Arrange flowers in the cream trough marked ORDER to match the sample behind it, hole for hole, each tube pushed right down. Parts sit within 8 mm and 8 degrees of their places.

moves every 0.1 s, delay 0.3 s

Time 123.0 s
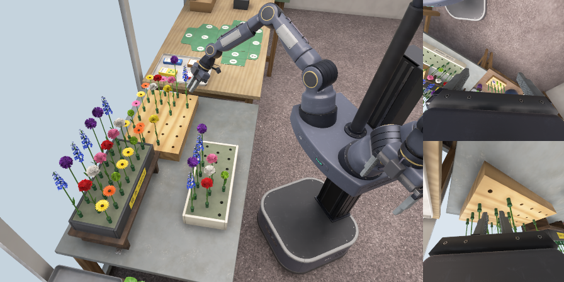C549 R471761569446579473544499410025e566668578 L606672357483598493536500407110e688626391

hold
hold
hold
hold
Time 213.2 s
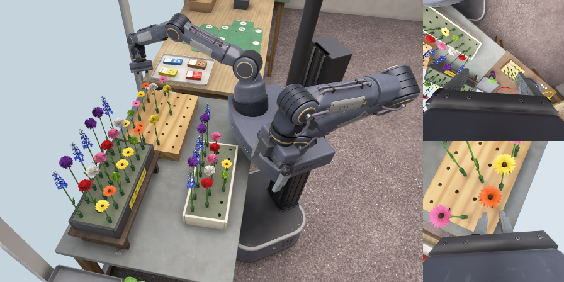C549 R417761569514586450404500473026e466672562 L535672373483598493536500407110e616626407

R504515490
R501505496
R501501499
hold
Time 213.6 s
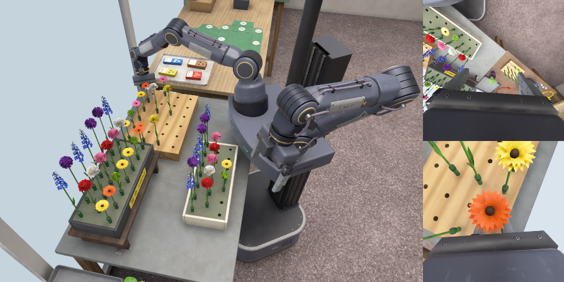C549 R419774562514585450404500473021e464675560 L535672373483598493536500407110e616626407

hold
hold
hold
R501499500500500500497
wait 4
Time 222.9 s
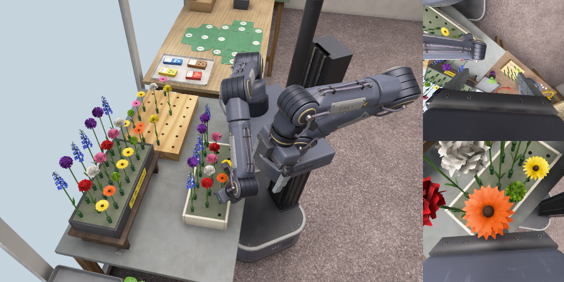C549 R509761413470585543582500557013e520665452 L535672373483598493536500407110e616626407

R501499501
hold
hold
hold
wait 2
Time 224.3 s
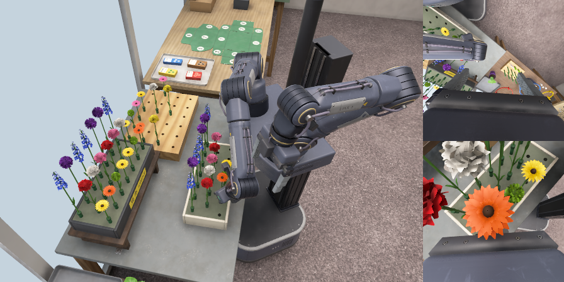C549 R510762414470584546582498557013e520667451 L535672373483598493536500407110e616626407

hold
R500495501
R500490501
R501488501
R501490501
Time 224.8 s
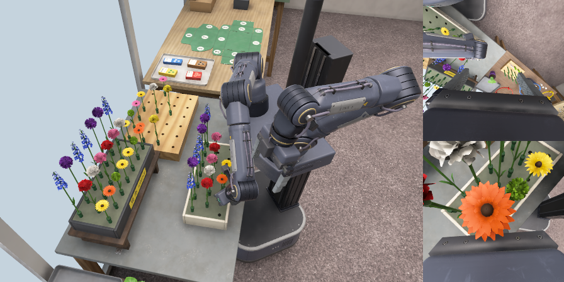C549 R509765414470584546582498557013e520669450 L535672373483598493536500407110e616626407

R501494501
hold
hold
hold
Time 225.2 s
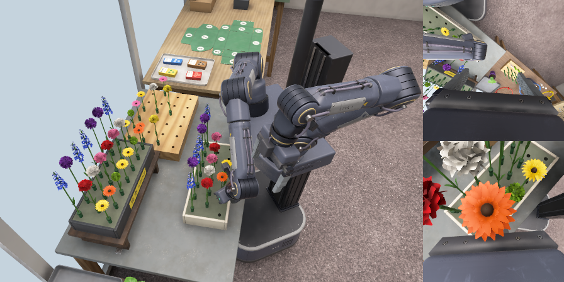C549 R509761414470584546582498557013e520667451 L535672373483598493536500407110e616626407

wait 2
R500501499
R500503498499500501500
R500506499
R500508500
R500510501
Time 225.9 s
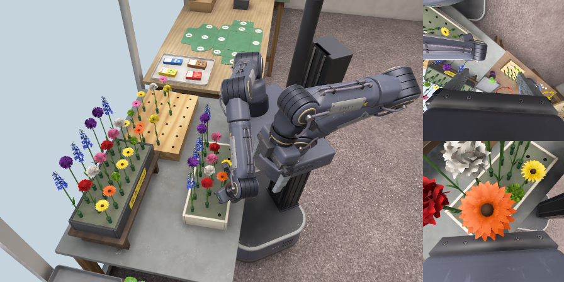C549 R509761414470584546582498557013e520667451 L535672373483598493536500407110e616626407

R500511501
hold
hold
hold
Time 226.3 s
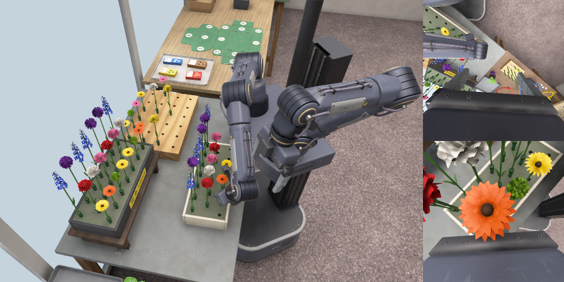C549 R509764413470584545582499557013e521669450 L535672373483598493536500407110e616626407

R500496501
R500490501
R501487501
R501490502
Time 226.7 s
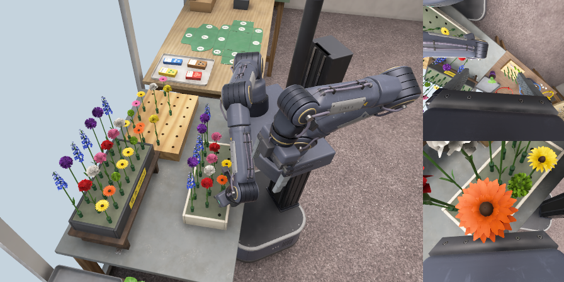C549 R509766413470584545582499557013e521670450 L535672373483598493536500407110e616626407

R501494501
R500497501
hold
hold
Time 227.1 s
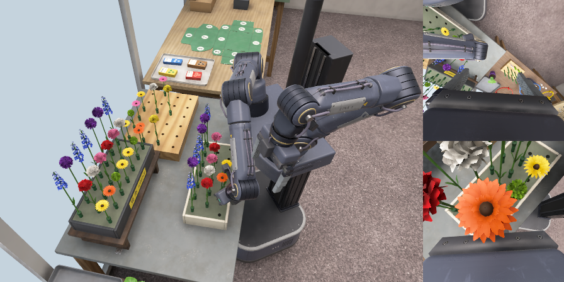C549 R509762413470584545582499557014e521668451 L535672373483598493536500407110e616626407

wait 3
R500502502500500501500
R500506504
R500512503501500501500
R500515502
R500511501
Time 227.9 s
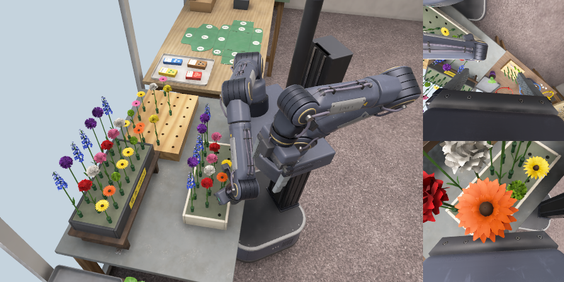C549 R509762413469584545582499557013e521668451 L535672373483598493536500407110e616626407

hold
R500500501
hold
hold
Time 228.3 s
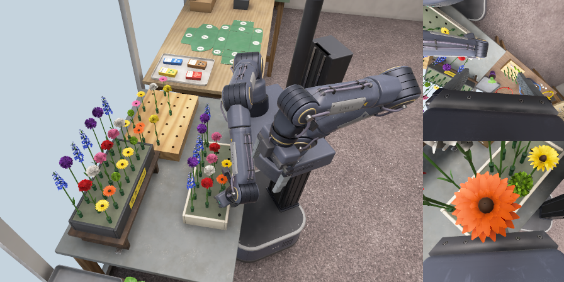C549 R509767413469583546582499557013e521672449 L535672373483598493536500407110e616626407

R500506501
R500514501
R500519502
R501517501
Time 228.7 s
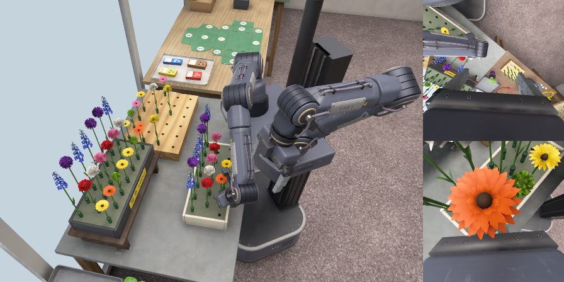C549 R509767413469583546582499557013e521672449 L535672373483598493536500407110e616626407

R501510501
R501504501499500500513
hold
hold
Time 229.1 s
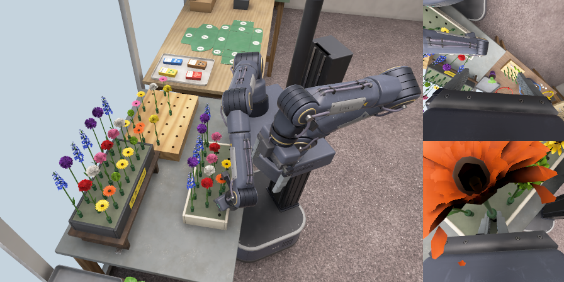C549 R509774413469583546582499557013e522676448 L535672373483598493536500407110e616626407

hold
hold
hold
hold
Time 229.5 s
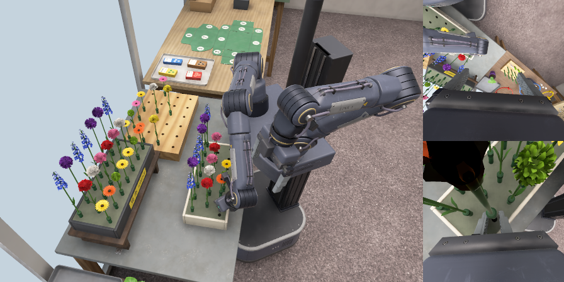C549 R509775413469583545582500557026e522677448 L535672373483598493536500407110e616626407

hold
hold
hold
hold
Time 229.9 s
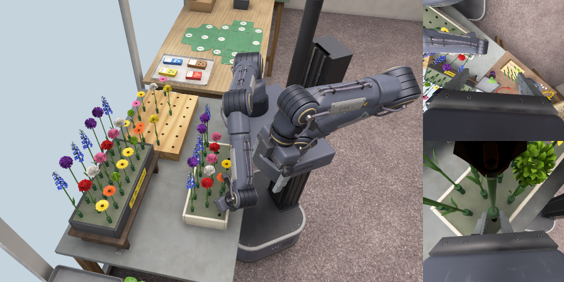C549 R509775413469583545582500557026e522677448 L535672373483598493536500407110e616626407

hold
hold
hold
hold
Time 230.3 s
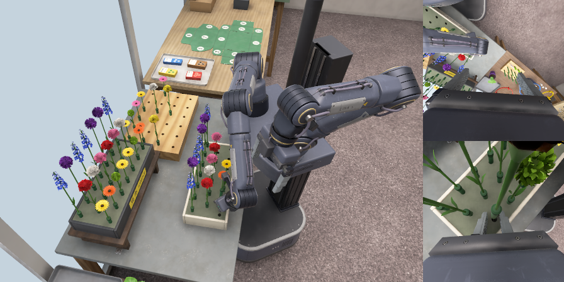C549 R509775413469583545582500557026e522677448 L535672373483598493536500407110e616626407

hold
hold
hold
hold
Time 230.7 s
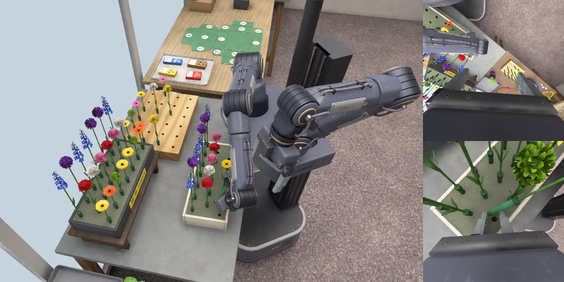C549 R509775413469583545582500557026e522677448 L535672373483598493536500407110e616626407

hold
hold
hold
hold
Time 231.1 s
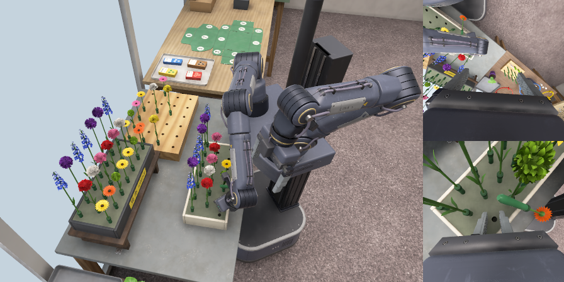C549 R509775413469583545582500557026e522677448 L535672373483598493536500407110e616626407

hold
hold
hold
hold
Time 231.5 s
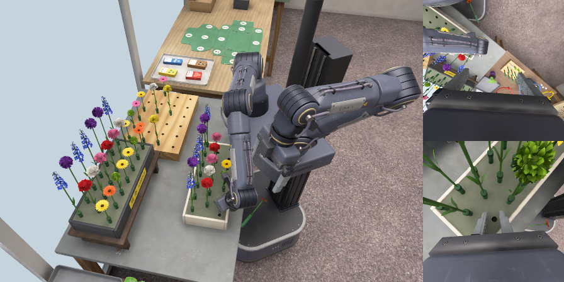C549 R509775413469583545582500557026e522677448 L535672373483598493536500407110e616626407

hold
hold
hold
hold
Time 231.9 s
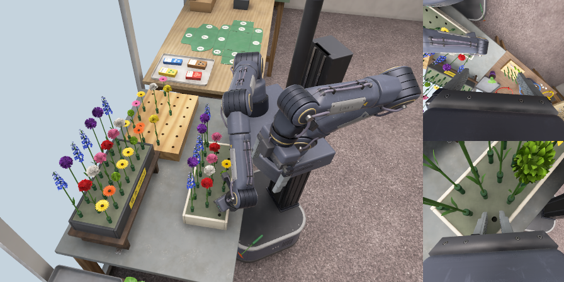C549 R509775413469583545582500557026e522677448 L535672373483598493536500407110e616626407

hold
hold
hold
R502494498
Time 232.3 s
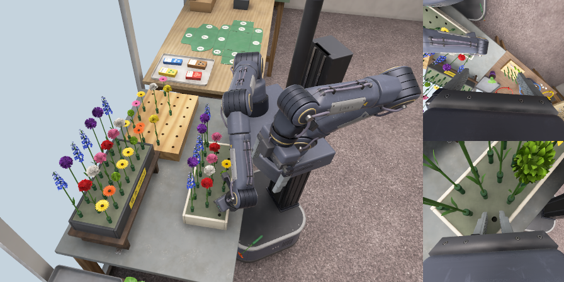C549 R509775413469583545582500557026e522677448 L535672373483598493536500407110e616626407

R505487494
R510475488
R514465483
R515459483500501499500
R514461489500503498500
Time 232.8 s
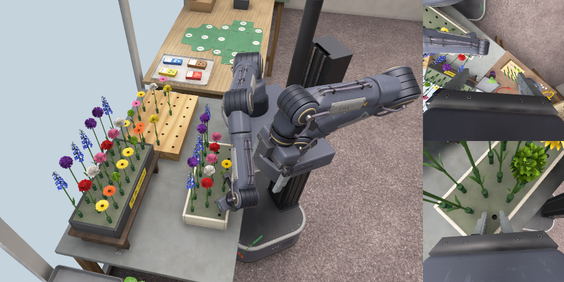C549 R511770411469583545582500557026e523676448 L535672373483598493536500407110e616626407

R510466503500507495500
R506471517500511491500
R503474527500514489500
R503475531500516489500
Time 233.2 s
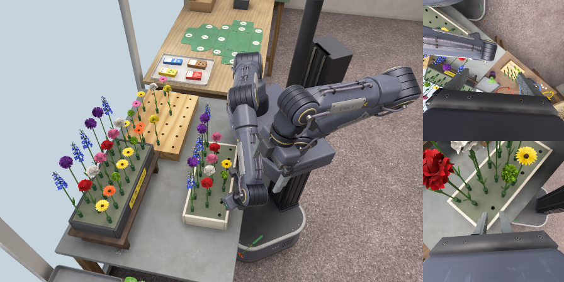C549 R516756405472584546583498555026e526672448 L535672373483598493536500407110e616626407

R502475533499516489500
R501473535497517490500
R500469539497517492500
R499467541496518493500
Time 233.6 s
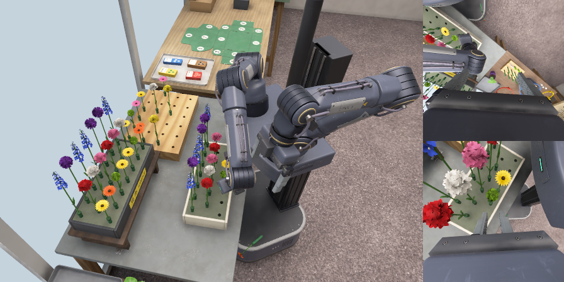C549 R517746416494587549592485537026e517660455 L535672373483598493536500407110e616626407

R497466542496518495500
R493465544496518496500
R490465545496517498500
R487467545495517499500
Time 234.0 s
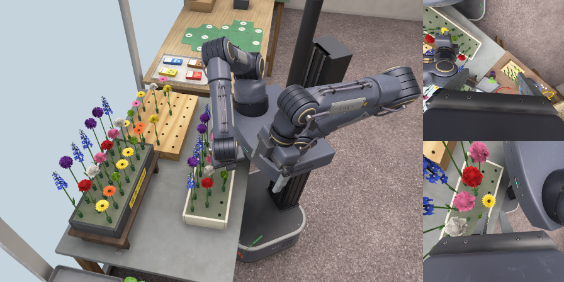C549 R517733431515589543596476516026e505644471 L535672373483598493536500407110e616626407

R485469545495517501500
R483471546496517502500
R482472546496516502500
R480473546496516503500
